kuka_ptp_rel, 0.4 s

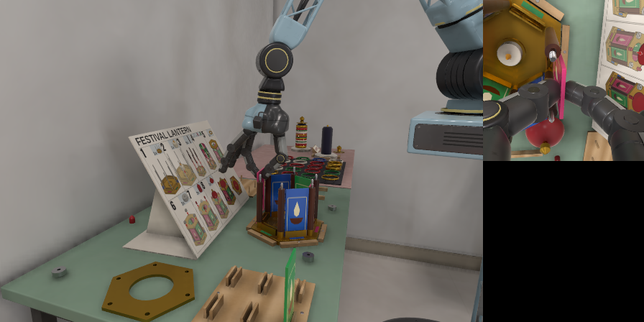R joints -43 29 -6 124 0 21 25, 501 335 156, 11 2 -99, 97 24 11, 0, tips 0 -14 175, 30 95 176, 0 8 178, -30 97 176. Torso joints 567. Camera 88 1027 357, 55 -81 -21, -82 -57 0

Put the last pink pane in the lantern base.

PTP_REL {A1 -0.44, A2 -0.01, A3 -0.07, A4 0.98, A5 -0.01, A6 -0.93, A7 0.39}
